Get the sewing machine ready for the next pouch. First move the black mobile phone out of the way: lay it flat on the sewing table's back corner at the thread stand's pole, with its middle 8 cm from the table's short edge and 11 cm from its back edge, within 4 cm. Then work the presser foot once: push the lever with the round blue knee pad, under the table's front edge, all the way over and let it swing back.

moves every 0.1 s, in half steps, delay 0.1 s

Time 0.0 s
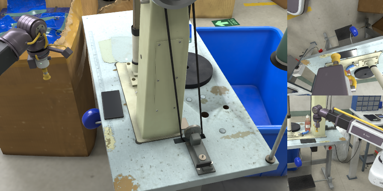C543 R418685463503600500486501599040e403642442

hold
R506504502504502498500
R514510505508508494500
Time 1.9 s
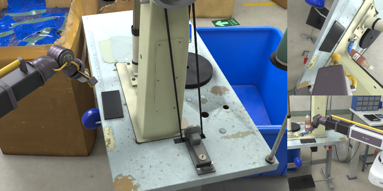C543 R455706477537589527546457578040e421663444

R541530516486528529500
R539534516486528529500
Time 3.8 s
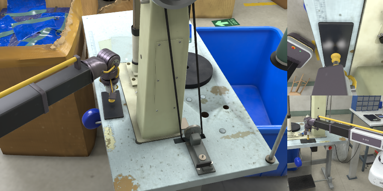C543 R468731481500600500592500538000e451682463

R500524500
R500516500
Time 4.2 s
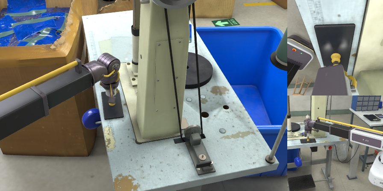C543 R468734481500600500593500537000e451684463

R500498500
R500486500
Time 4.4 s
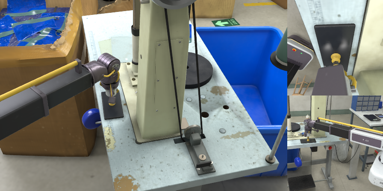C543 R468734481500600500593500537000e451684463

R500468500
R500452500
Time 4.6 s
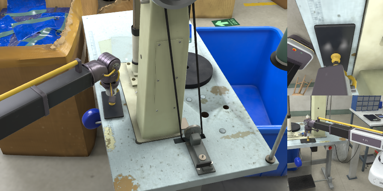C543 R468732481500600500593500537000e451682463

R500452500
R500458500
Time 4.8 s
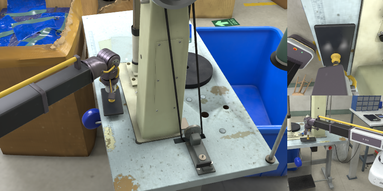C543 R468727481500600500593500537000e451677463

R500476500
R500490500
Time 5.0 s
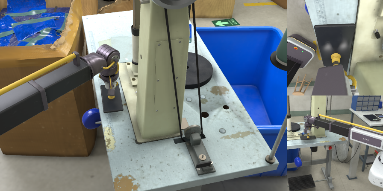C543 R468724481500600500593500537000e451675463

hold
hold
R503496480
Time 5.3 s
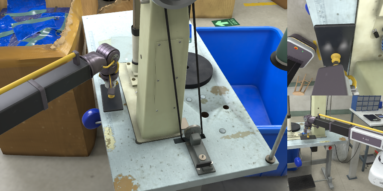C543 R468724481500600500593500537000e451675463

R506494454
R512490423
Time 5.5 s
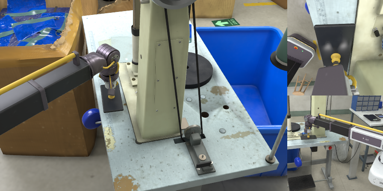C543 R469724476500600500593500537000e451675459

R513488403
R516488389
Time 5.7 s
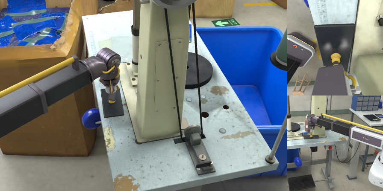C543 R470723469500600500593500537000e452674451

R516488385
R518488385498498500500
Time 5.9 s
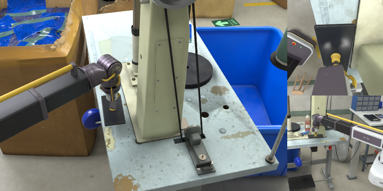C543 R471722457500600500593500537000e453673441

R518488383
R520488383
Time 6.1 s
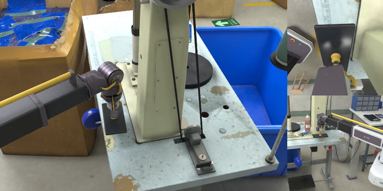C543 R473721446500600500593500538000e454672430

R524488385
R530486387500498500500
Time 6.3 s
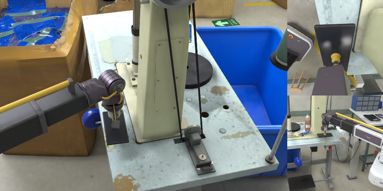C543 R475720434500600500593500538000e455671420

R538484392
R547482396
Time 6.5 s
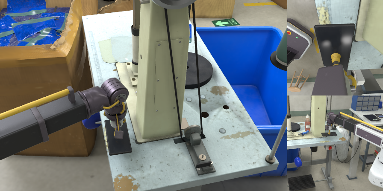C543 R479718423500600500592500539000e458670410

R561480403
R576478416500498500500
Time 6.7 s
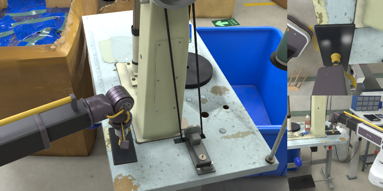C543 R484717414500600500592500539000e462668402

R591476435
R604476457
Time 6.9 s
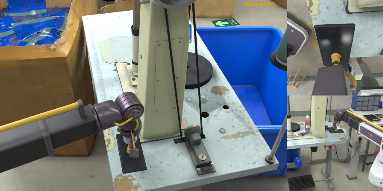C543 R493714407499600500592500540000e470666396

R611476474
R617478490498498498500
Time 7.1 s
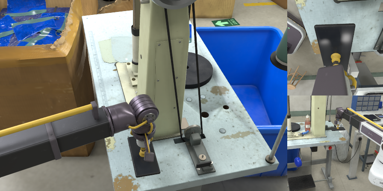C543 R504712404499600500592500540000e481664394

R614480500
R616480508500498500500
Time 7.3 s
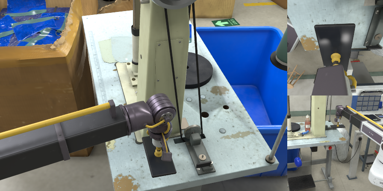C543 R515710404500600500592500540000e492663395

R616482510
R616484512
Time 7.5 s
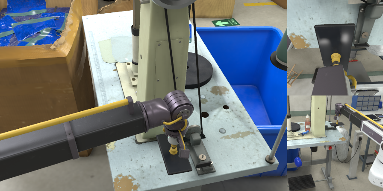C543 R527708404499600500591501541000e503661396

R615486516500498498500
R615490518
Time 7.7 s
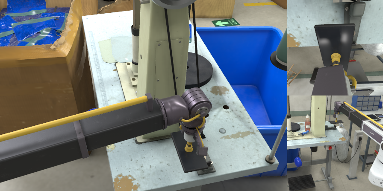C543 R538707406500600500591500541000e515660398

R615494520
R613500524
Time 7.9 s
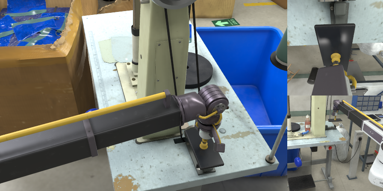C543 R549707408500600500591500542000e526659400

R613508530
R604522541
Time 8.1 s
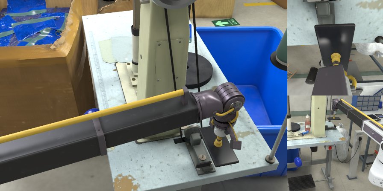C543 R560707411500600500591500542000e537660403

R595538553500498500500
R575558560
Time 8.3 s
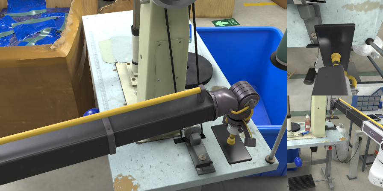C543 R570711415500600500591500542000e546663407

R559572561
R537584552
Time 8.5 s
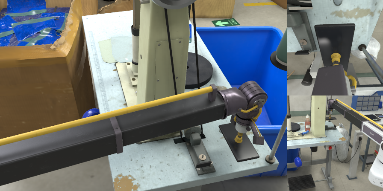C543 R576718421500600500591500542000e553669413

R522582539
R511568525
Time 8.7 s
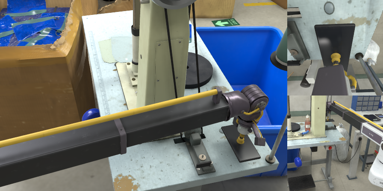C543 R579726426500600500591500542000e556677417

R505548512
R502532504
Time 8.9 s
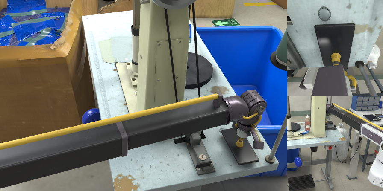C543 R580732427500600500591500542000e556682419

R500524500
R500514500
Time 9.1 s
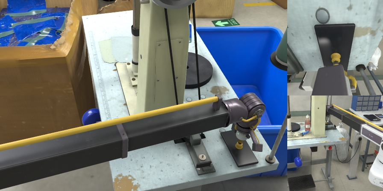C543 R580734427500600500591500542000e556684419

hold
hold
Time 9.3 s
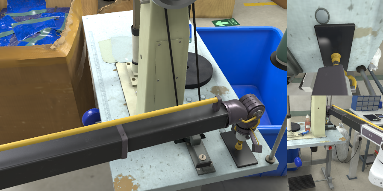C543 R580734427500600500591500542000e556684419

R500506500500500500530
hold
hold
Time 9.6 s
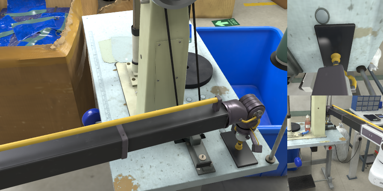C543 R580734427500600500591500542000e556684419

hold
hold
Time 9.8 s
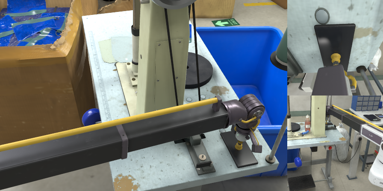C543 R580735427500600500591500542040e556685419

hold
R500494500
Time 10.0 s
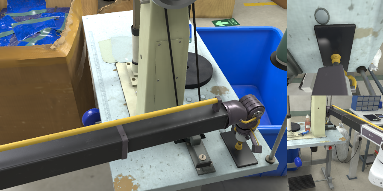C543 R580735427500600500591500542040e556685419

R500480500
R500470500
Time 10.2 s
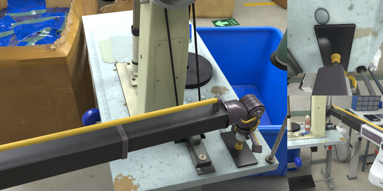C543 R580734427500600500591500542040e556684419

R500468500
R500478500
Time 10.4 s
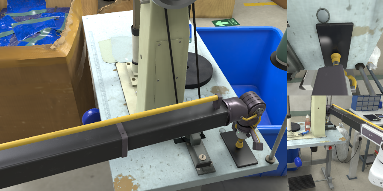C543 R580730427500600500591500542040e556681419

R500488500
hold
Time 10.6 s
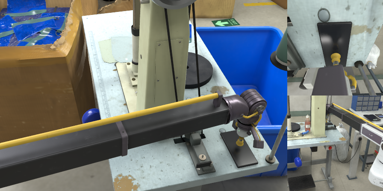C543 R580729427500600500591500542040e556679419

hold
hold
R488482493500504494500
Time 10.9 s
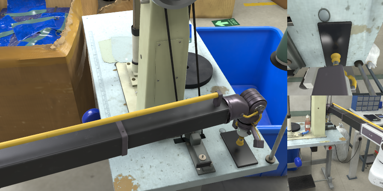C543 R580729427500600500591500542040e556679419

R473464487501506488500
R447444473503510480500
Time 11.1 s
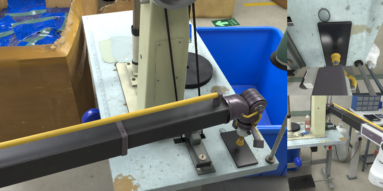C543 R579727427502600500591498541040e552676417

R430442462503512474500
R410446453504514470500
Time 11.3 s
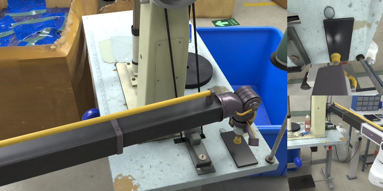C543 R573721424509600501592491538040e542671413

R402454453504514468500
R396468455502514468500
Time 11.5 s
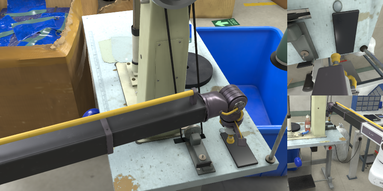C543 R564716419520598501592481533040e527668409

R390480456502514468500
R386494464504514468500
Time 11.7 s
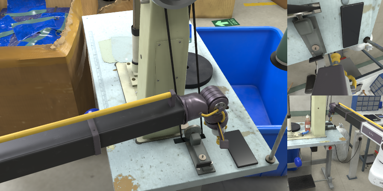C543 R554713415531595501591470529040e512667404

R383502474504514468500
R383508486502514470500
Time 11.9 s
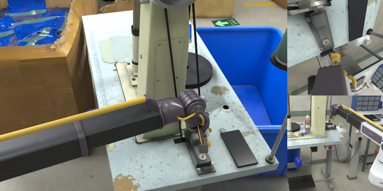C543 R543713411541591500589460524040e496669401

R380512496501514472500
R381514510499514476500
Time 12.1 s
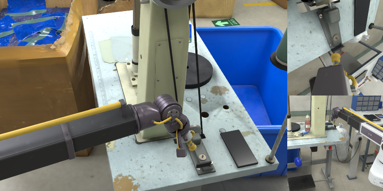C543 R531714410550587499585451519040e480672401

R383516520497516482500
R386514532493518490500
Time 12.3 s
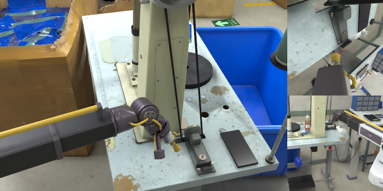C543 R519715411556583496582445516040e466675403

R390512540492520496500
R393512551490520497500
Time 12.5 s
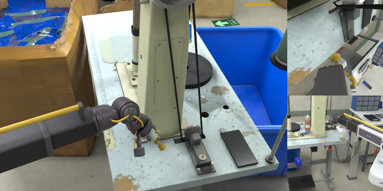C543 R508716415559580490581442512040e456676408

R395512557490520499500
R399512563490520499500
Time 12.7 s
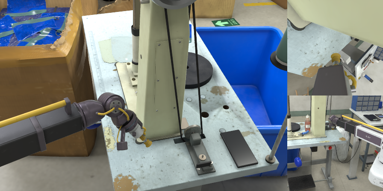C543 R497718420559579484581442508040e446678415

R400512567492520500500
R406512571494520500500
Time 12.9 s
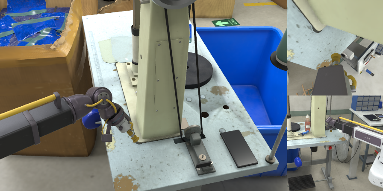C543 R487719426557579477581442504040e438679423

R408514575496520500500
R414518582502518498500
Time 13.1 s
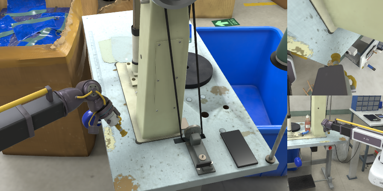C543 R478720433556578472581442500040e431680432

R418520586510518497500
R421522588518518497500
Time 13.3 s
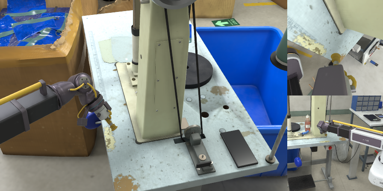C543 R470722441555578469580441494040e425682439

R425526592524518495500
R431530595526516495500
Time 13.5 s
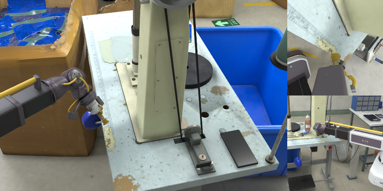C543 R462724450554579471579440485040e419683446

R437532597528516495500
R443536599528516495500
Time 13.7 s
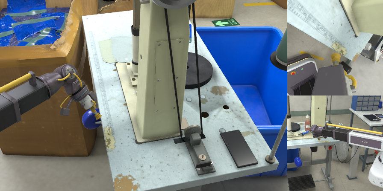C543 R455727459554580475577440476040e413686453

R447538599530516494500
R451542602530516494500
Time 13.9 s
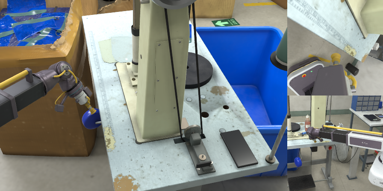C543 R450731469555581480574442466040e409689460

R455544602528516493500
R459548602528516495500
